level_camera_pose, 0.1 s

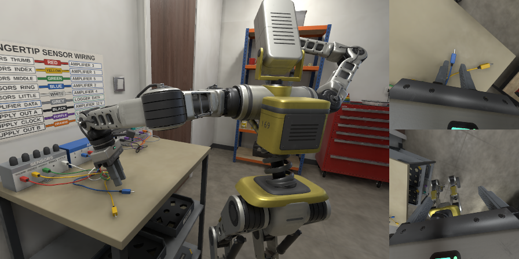R 419 36 987, 0 100 0, 98 0 19, 110. L -231 333 565, 31 95 1, 3 0 -100, 27. Base. Camera 388, 1 27 96, 100 -4 0
R605509497500600500598500519110 L442583391531595501503500400027 B500500500

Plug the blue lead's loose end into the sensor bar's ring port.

L444588392531595502505500400025
